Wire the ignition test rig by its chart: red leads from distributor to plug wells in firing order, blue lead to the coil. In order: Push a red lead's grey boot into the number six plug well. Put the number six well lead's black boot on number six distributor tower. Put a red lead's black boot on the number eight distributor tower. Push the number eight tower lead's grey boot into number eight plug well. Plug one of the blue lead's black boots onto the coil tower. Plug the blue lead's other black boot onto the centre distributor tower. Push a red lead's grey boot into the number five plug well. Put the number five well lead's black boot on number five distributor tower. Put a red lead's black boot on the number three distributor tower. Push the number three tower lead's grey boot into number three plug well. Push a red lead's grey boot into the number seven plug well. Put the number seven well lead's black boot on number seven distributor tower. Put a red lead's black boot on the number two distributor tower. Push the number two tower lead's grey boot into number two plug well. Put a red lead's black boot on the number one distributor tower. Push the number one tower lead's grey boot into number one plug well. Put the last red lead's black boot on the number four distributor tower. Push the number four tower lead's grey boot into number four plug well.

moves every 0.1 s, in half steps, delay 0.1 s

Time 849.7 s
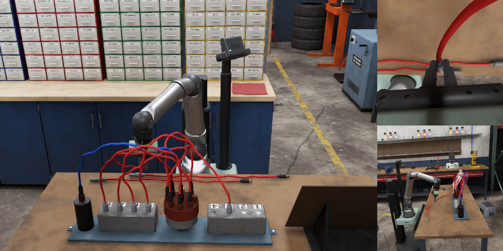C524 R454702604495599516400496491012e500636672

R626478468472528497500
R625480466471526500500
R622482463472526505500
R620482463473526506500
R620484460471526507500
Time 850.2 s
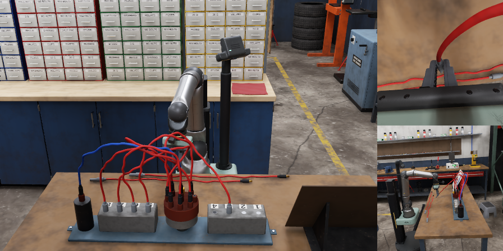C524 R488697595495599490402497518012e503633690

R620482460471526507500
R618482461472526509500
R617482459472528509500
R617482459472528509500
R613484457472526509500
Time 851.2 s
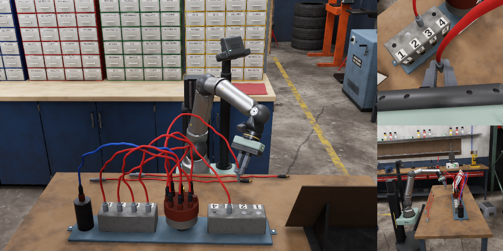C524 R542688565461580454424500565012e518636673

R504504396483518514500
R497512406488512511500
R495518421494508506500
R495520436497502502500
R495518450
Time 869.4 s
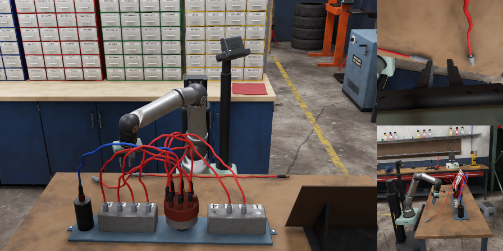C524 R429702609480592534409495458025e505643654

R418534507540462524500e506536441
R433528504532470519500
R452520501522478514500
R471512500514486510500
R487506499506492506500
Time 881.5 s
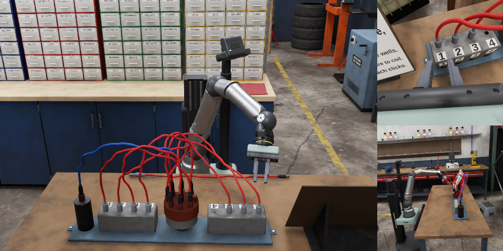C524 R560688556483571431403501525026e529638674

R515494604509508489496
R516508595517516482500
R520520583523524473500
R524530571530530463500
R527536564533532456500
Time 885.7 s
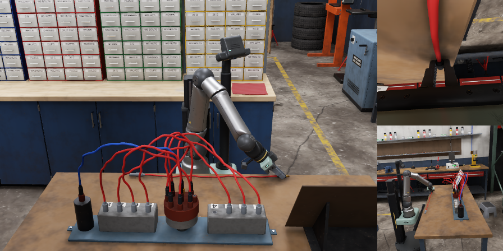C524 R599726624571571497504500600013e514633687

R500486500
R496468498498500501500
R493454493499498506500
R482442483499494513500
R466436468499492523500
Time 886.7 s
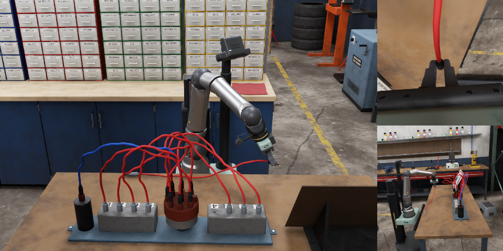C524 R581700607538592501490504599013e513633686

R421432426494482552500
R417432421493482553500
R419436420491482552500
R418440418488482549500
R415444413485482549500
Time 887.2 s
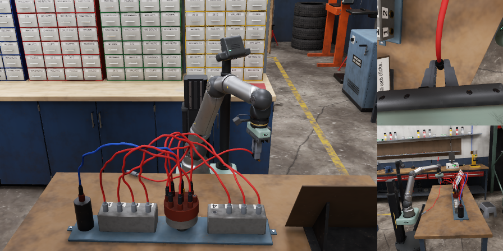C524 R559681586491600496472502596014e530639673

R413446411482480548500
R414448409480480550500
R414446409479480548500
R415450410481482547500
R414462416485484539500
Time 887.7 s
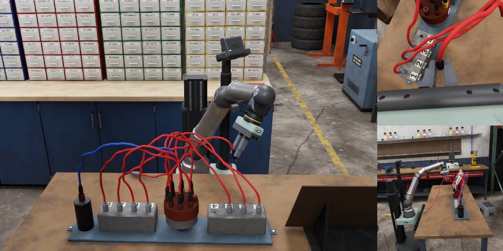C524 R535666562452584475456502590014e537646659

R416476422489488529500
R414494430491492518500
R416510441495494511500
R426526451
R438540462
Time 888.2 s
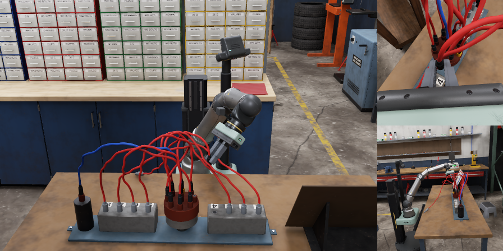C524 R512663543439571464449500586014e535650650

R454554471e499506491
R467560479
R479560487
R484554491
R491540494
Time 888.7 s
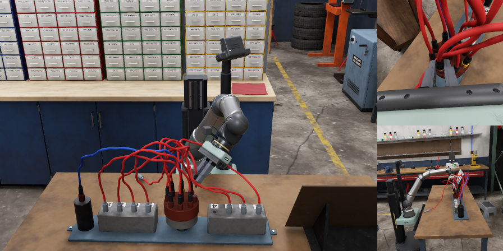C524 R502677537439571464449500586014e534651647

R493526497
R497512499
hold
hold
hold
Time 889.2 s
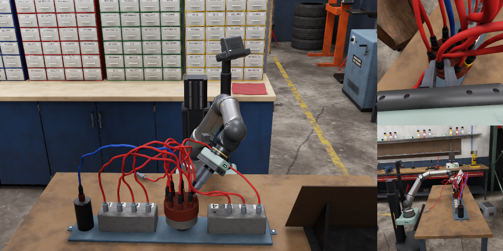C524 R501682536439571464449500586014e534651648

hold
hold
hold
hold
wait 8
R497506499499500503500
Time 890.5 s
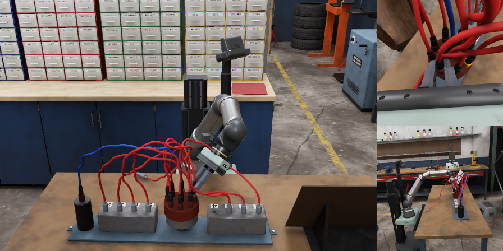C524 R501682536439571464449500586014e534651648

R497514499499500506500
R500520500
R500524500
R499526498
R497530499
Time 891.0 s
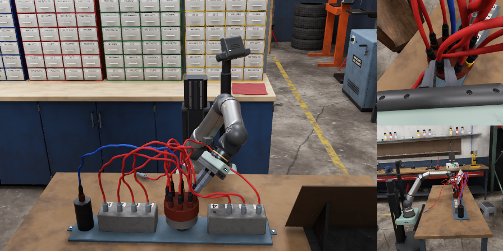C524 R501686536438569463449500586014e536651649

R497528499502500499500
R499532498
hold
hold
hold
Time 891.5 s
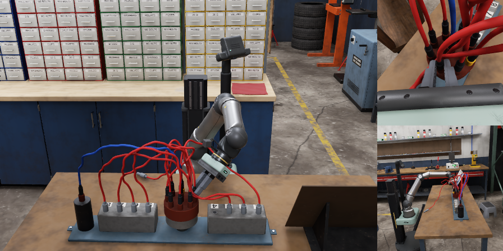C524 R501687536437568462448501586014e536651649

R499518498
R498510501
R498502501
R498498501
R498496501
hold
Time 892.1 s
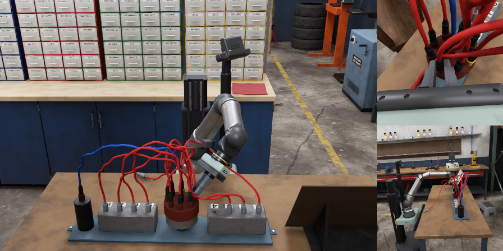C524 R501687536438569463448500586014e536651649

hold
R500500500
hold
hold
hold
R500500500500500500510
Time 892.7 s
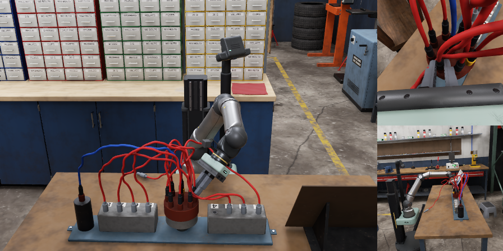C524 R501687536438569463448500586014e536651649

R500500500500500500507
hold
hold
R501498502
R508492504
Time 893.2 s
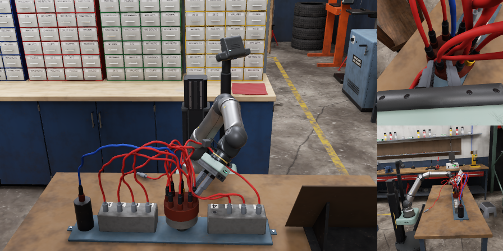C524 R501687536438569463449500586021e536651649

R516482509
R526468516
R536458524
R545450527
R547448533
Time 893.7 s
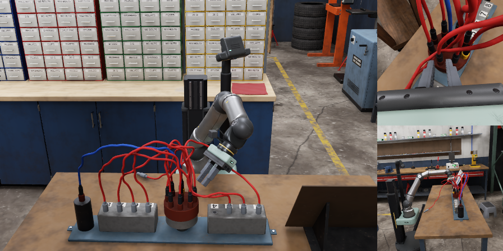C524 R508679541438569463448500586021e536650652

R544448547
R540454562
R533460581
R526468596
R517476607503498498500
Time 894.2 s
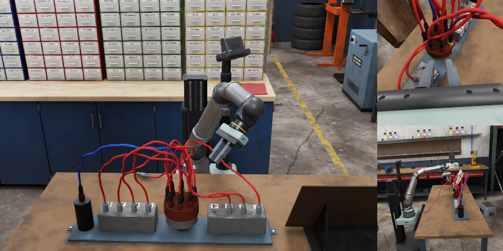C524 R519666558438569463448500586021e536644664

R507488606507492496504
R495502600512482489500
R484516591519472482500
R471530582528464477500
R465542577533456473500
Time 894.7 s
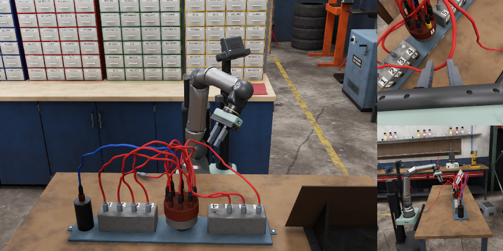C524 R518666585452579461434497575025e511633687

R460546573534452472500e365514540
R455548569535452474500e375522529
R451550562539452476500e396526517
R444550557543452481500e412526506
R437552553544452487500e429526495
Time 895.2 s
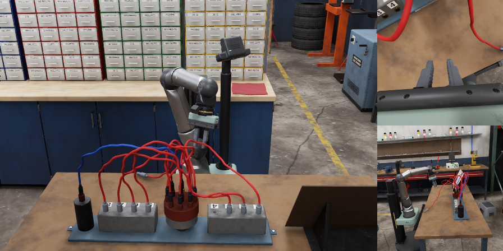C524 R505679604487597478407496538025e477637697

R433554548545450491500e441524484
R431552544544452494500e448524477
R428550539544452497500e453524469
R428550532543452502500e461524461
R428550525542452508500e481516457
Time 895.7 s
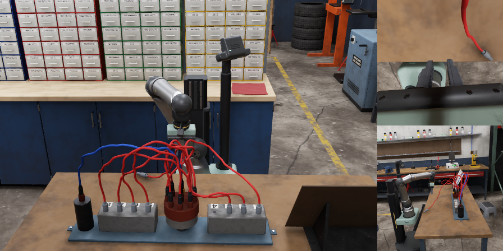C524 R486693616495599515401497490025e460644692

R426548516542452515500e516494460
R426546509541452518500e545480463
R427542503540452519500e554478461
R428540501536452521500e547484463
R437534499531458520500e536490468
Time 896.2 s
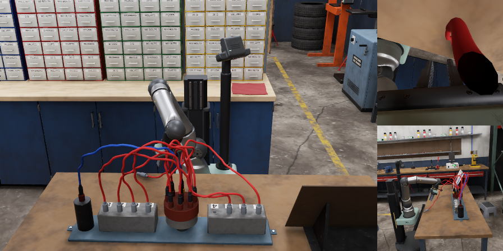C524 R466706619469584544416497446025e464643681

R448528499526466516500e526494475
R464518497517476510500e516496484
R480510499509486506500e509498492
R490504500503494505500
R499502498499498503500
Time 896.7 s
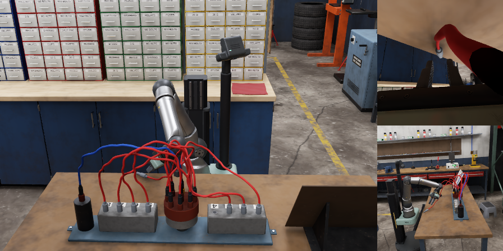C524 R456711619449571549431501427025e469642675

R502500499
hold
hold
hold
hold
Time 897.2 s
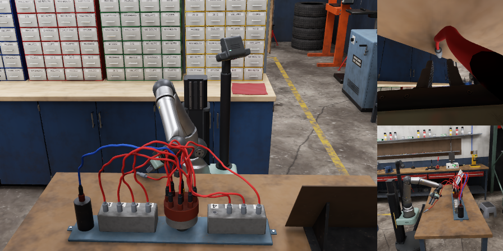C524 R456711619449571548432500427025e470642675

R493504507498500497500
R485510517494500494500
R474518530493498493500
R469526536492498491500
R467534537492500491500
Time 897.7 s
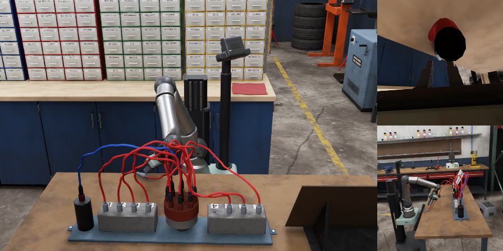C524 R452715623452575545432500426025e471640680

R472538531494500494500
R482538520
R490532510499498498500
R495522503
R498514501
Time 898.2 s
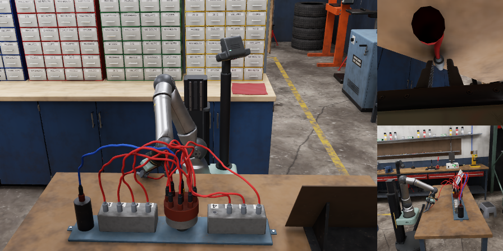C524 R446724629454579541433500426025e470640687

hold
hold
hold
R500500500500500500475
hold
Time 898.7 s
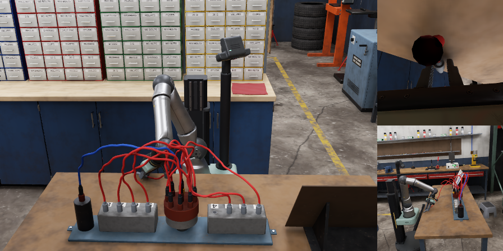C524 R446725629454579541433500426022e469640686

hold
hold
hold
hold
R500492500
R500482500
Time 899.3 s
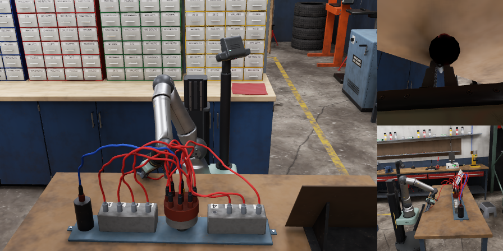C524 R446725629454579541433500426012e469640686

R503468498499502498500
R510456493496504498500
R528450481488510493500
R549450465482516488500
R570454450476522482500
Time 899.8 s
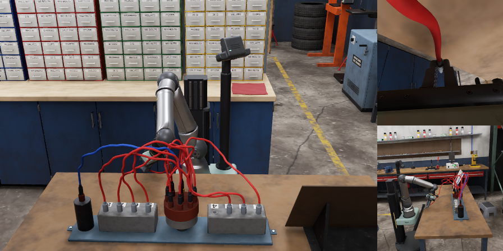C524 R451714626460583538429498430012e474638689

R587458436468528478500
R596460428463530474500
R601460424460532474500
R604462425459534475500
R605464424458532478500
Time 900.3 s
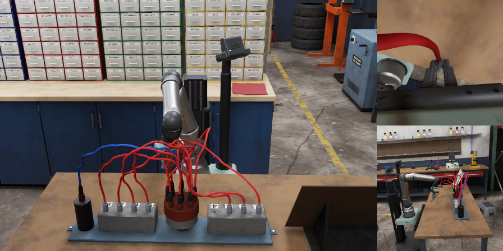C524 R476703608487598516412496453012e478637688

R604466425458532480500
R607466425456532484500
R605468427453532488500
R599470426453534491500e526496509
R585474416454534493500e538496499
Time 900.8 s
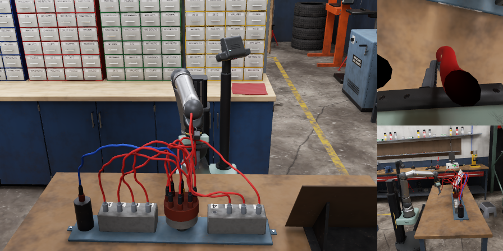C524 R504693588500597477402496483012e489634690

R569478405453532495500
R547484391451532499500
R525488384452532501500
R512494386461528503500
R502502392469522504500
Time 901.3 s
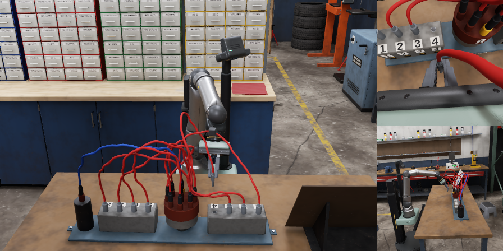C524 R519689560490580440401498515012e510633686

R497512406478514503500
R493518422485508503500
R493518440
R496518452
R495514467
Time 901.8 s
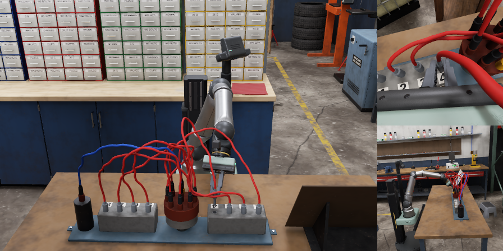C524 R518692538482570431403499524012e532640670

R498510479
R499504491
hold
hold
hold
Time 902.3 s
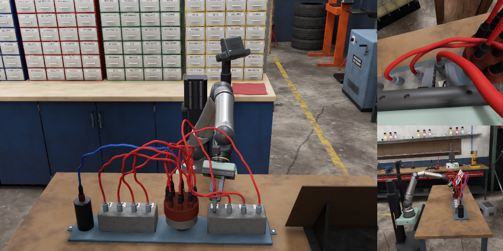C524 R518694534482570431403499524016e533643665

R499504498
R499510498501500497500
R499520498
R498524501
R500518500
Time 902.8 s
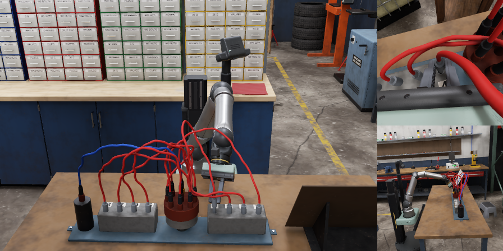C524 R518697534483570431403500524017e533643664

hold
R497502499
hold
R497504499
R499514498
R499526498
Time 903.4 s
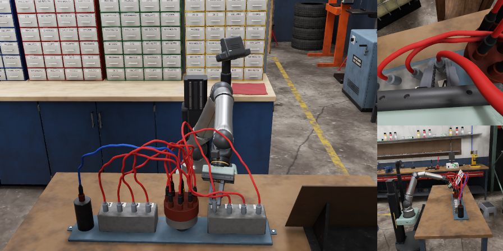C524 R518699534483570431403501524018e533643664

R499534498
R497532499
R499536498
R499532498
R499524498
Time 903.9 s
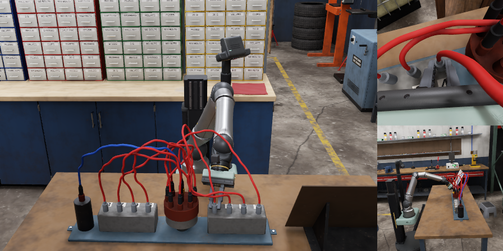C524 R518703534483569430403501524018e534643664

hold
hold
R499516498
R500508500
R500502500
R500496500
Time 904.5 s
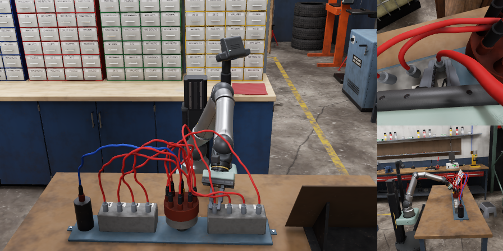C524 R518703534483569430403500524018e534643664

hold
R500494500
hold
hold
R500500500
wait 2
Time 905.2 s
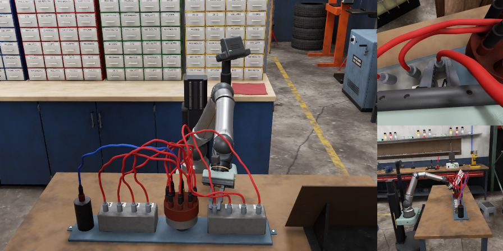C524 R518703534483570431403500524018e534644663

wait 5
R500500500500500500510
R500500500500500500507
R501498502
R501490509
R503482519
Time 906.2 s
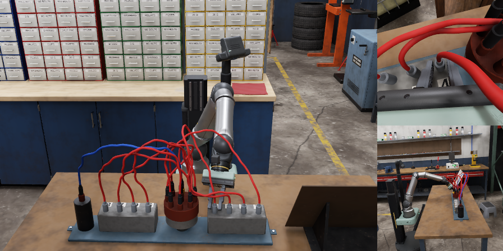C524 R518703534483570431403500524025e534643664

R505472533
R511466548
R513466569
R513474580
R509484574e441474566
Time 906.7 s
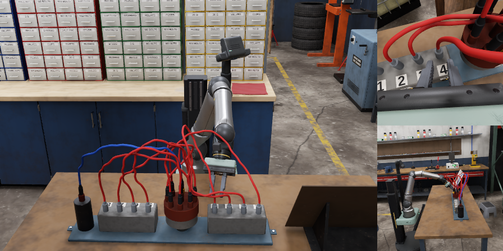C524 R520695546483570431403500524025e530638676

R507496560e422478548
R504500555e393482531
R505504554e361490512
R509504567503502501500
R512490586500504500500
